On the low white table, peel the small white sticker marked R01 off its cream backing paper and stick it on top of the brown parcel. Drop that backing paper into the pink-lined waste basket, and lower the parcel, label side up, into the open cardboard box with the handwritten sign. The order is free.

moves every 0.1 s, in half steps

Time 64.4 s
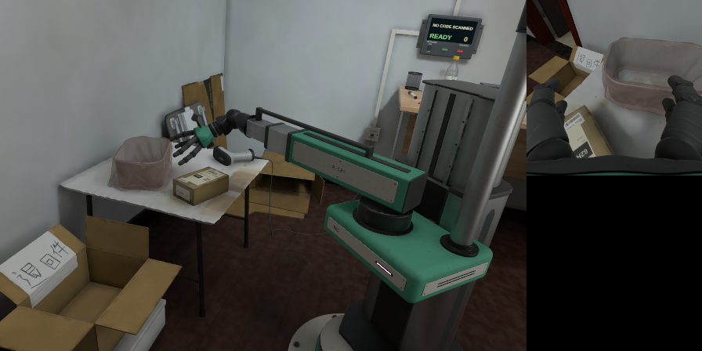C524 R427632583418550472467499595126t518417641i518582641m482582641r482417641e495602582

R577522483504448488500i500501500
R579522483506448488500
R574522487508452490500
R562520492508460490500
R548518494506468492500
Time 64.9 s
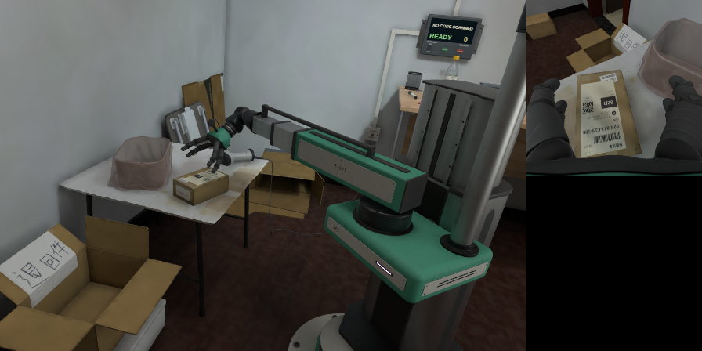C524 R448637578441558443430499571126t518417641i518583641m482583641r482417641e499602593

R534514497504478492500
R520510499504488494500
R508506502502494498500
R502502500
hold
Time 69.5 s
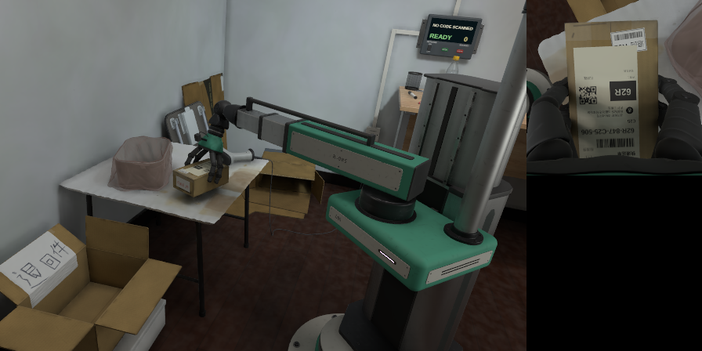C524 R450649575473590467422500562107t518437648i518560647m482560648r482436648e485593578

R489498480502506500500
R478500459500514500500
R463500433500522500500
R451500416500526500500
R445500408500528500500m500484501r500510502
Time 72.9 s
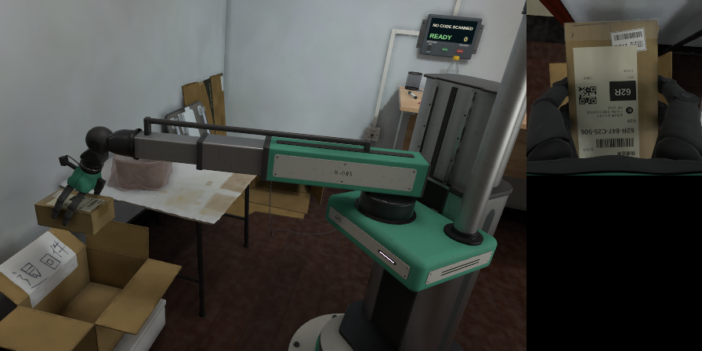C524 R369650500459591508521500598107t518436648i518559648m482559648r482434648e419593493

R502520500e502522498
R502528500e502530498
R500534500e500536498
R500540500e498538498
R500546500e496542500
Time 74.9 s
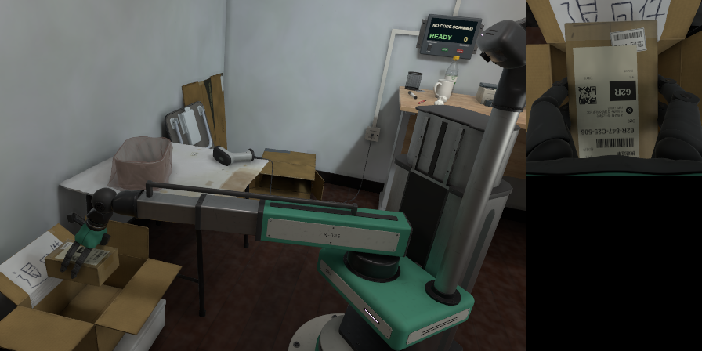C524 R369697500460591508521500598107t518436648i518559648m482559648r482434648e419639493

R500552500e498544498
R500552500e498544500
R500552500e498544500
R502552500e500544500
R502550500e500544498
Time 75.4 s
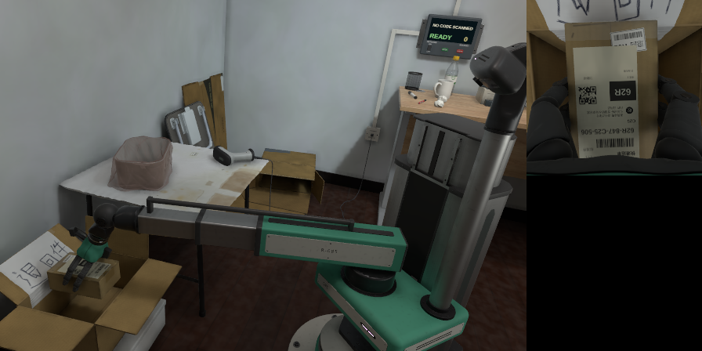C524 R370709500461592508521500598107t518436648i518559648m482559648r482434648e419652493

R500552500e498544500
R500552500e498544500
R500552500e498544500
R500552500e498544500
R500550500e500544498
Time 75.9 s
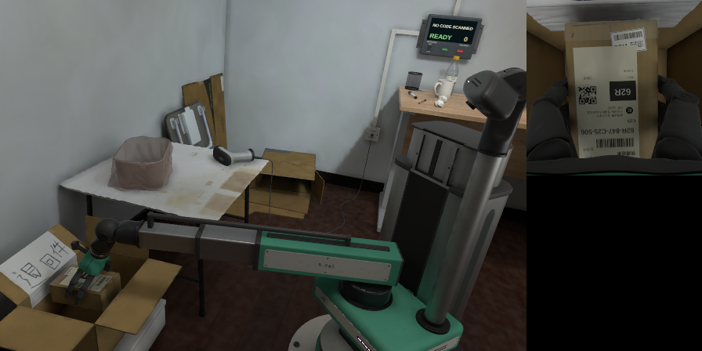C524 R369722500461592508521500598107t518436648i518559648m482559648r482434648e419664493

R500550500i500485501m500484502e500544498
R500552500e498542500
R500552500e498542500
R502550500e500544500
R502546500e504544498
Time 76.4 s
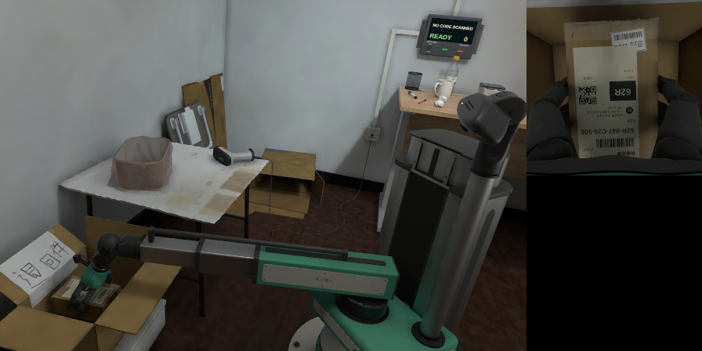C524 R370733500460591508521500598107t518436648i518559647m482559648r482434648e419677493

R500540500e506544498
R500530500e504534498
R500520500e502522498
R500512500e500514498
Re500508500
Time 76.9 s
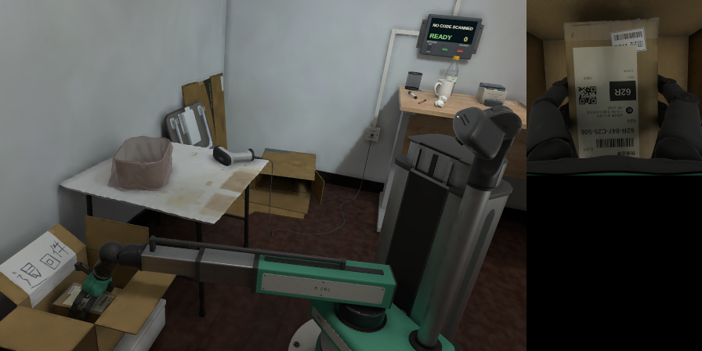C524 R369740500459591509521500598107t518436648i518559647m482559648r482434648e419685493

hold
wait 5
R500502500
R500504500
R500504500
R502504500
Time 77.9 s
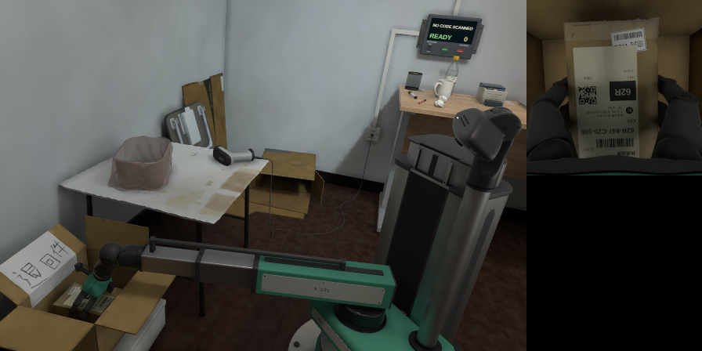C524 R369741500459591508521500598107t518436648i518559647m482559648r482434648e419685493

R502506500
R500506500
R500506500
R500506500
R500508500e500510498
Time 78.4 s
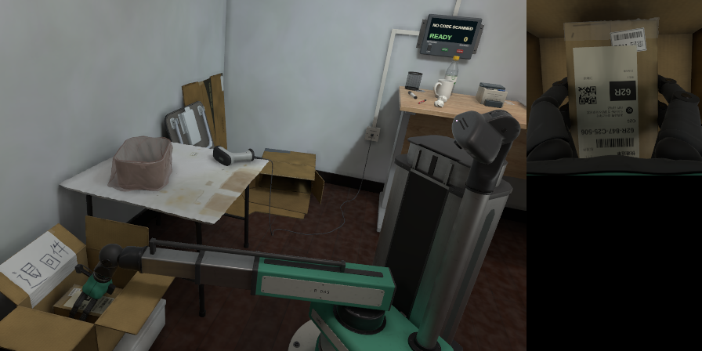C524 R370743500459591508521500598107t518436648i518559647m482559648r482434648e419687493

R500508500e500510498
R500508500e500510498
R500508500e500510498
R500510500e502512498
R500510500e500512498
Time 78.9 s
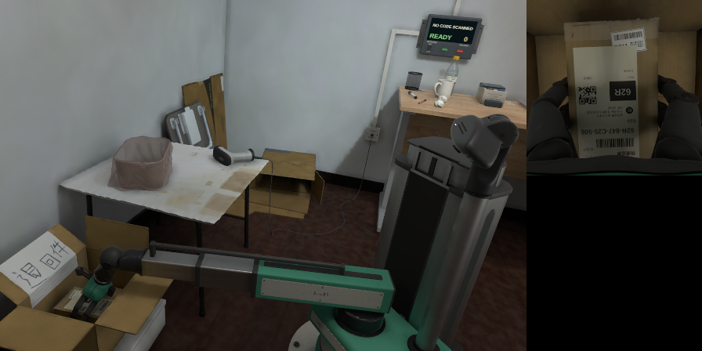C524 R369745500459591509521500598107t518436648i518559647m482559648r482434648e419690493

R500510500e502512498
R500498500e502498500
Re500494502
hold
hold
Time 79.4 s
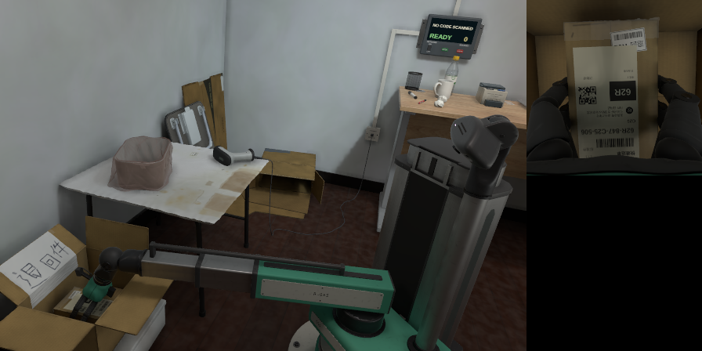C524 R369746500459591509521500598107t519436648i518559647m482559648r482434648e419690493

hold
R500500500t500506501i500489501m500488501r500507501
Rt500502501i500496501m500496501r500502501
Rt500499500i500501500m500501500r500499500
Rt500498500i500502500m500502500r500498500
Rt500497500i500503500m500502500r500497500
Rt500496500i500503500m500503501r500497501
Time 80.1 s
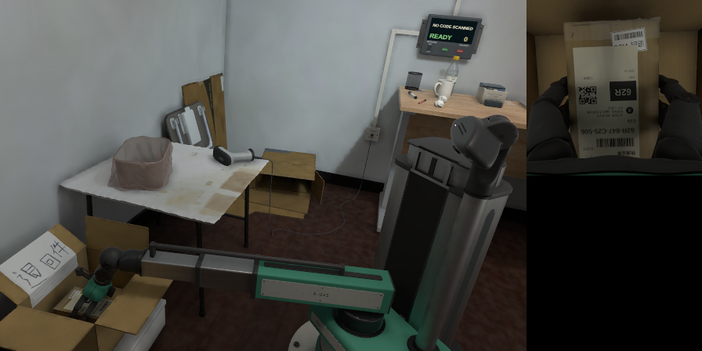C524 R369746500459591509521500598115t519432648i518563647m482564647r482429647e419690493

Rt500490498i500513499m500513499r500489497
Rt500492498m500514498r500489496
Rm500512496r500490495
Ri500503499m500505498r500497498
Rm500499500r500504502
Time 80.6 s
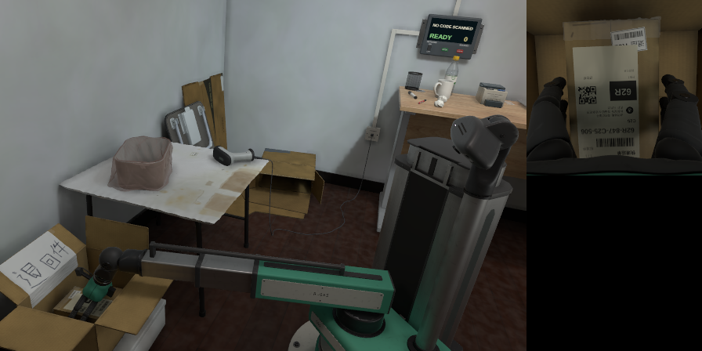C524 R369746500459591508521500598126t519423646i518576646m482580644r482417642e419690493

Rm500497501r500506503
hold
Rm500498500r500503501
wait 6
R500498500
R500490500e502492500
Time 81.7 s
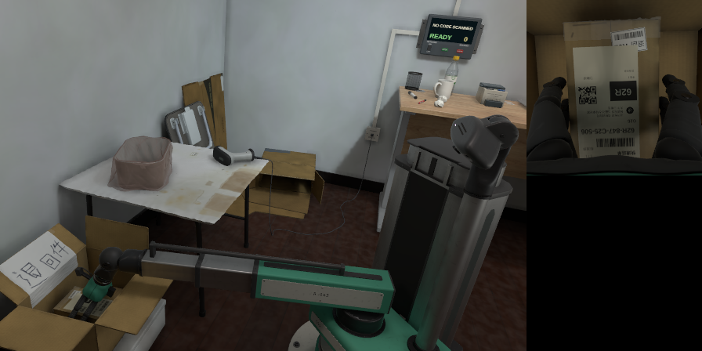C524 R369745500459591508521500598126t519423646i518576645m482576645r482424645e419690493

R500478500e502480500
R500468500e502468500
R502458500e504462498
R500448500e508458498
R500442500e508456498
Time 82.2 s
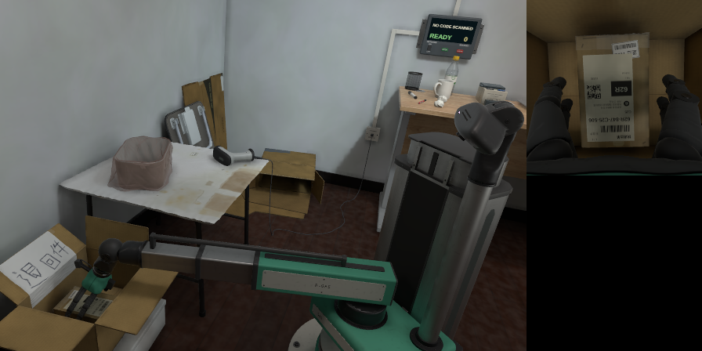C524 R369736500459591509521500598126t519423646i518576645m482576645r482424645e420681493

R500444500e508456498
R500446500e502456500
R500446500e502456500
R500446500e502456500
R500448500500500496500e502458500
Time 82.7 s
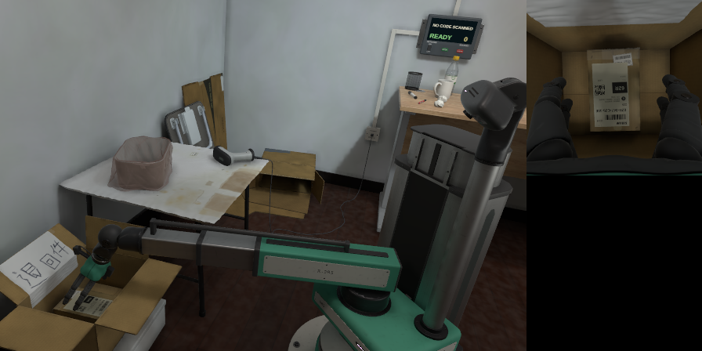C524 R369725500457590509521500598126t519423646i518576645m482576645r482424645e420668493

R500446500e502456498
R500446500e502456500
R500446500e502458500
R500446500e502456500
R500448500e500456500
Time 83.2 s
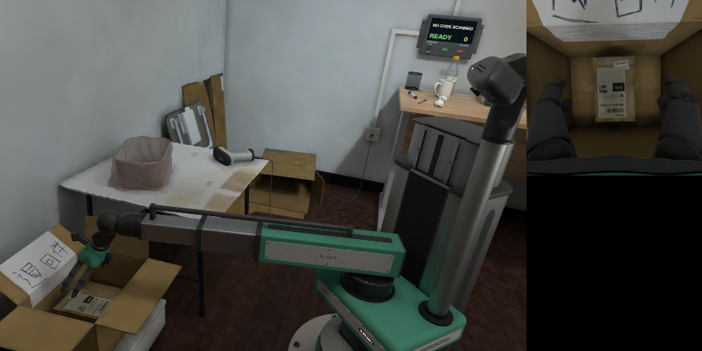C524 R369711500457590509521500598126t519423646i518576645m482576645r482424645e420656492

R500448500e500456500
R500448500e502458500
R500450500e500456500
R500458500e494458502
R500470500e494468502
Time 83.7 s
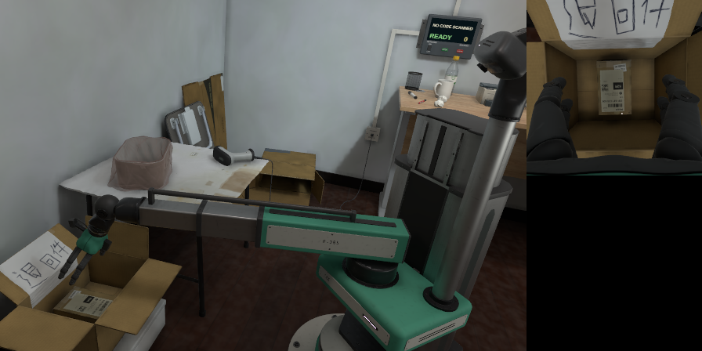C524 R369699500459591509521500598126t519423646i518576645m482576645r482424645e420643493

R500486500e498486500
hold
hold
hold
hold
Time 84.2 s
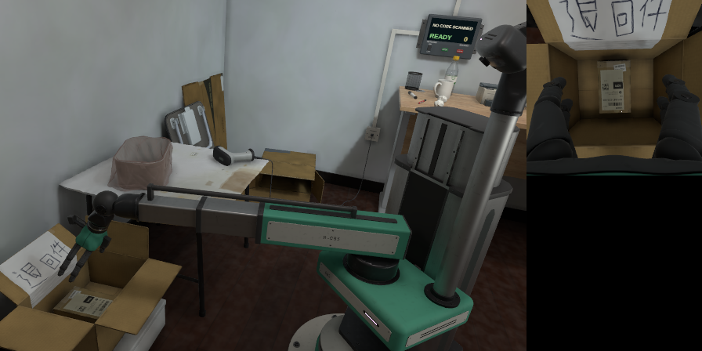C524 R369697500459591509521500598126t519423646i518576645m482576645r482424645e419641493

hold
hold
hold
hold
hold
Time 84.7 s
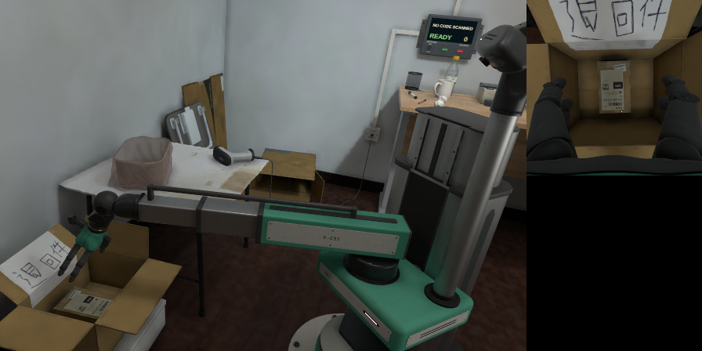C524 R369697500459591509521500598126t519423646i518576645m482576645r482424645e419641493

done
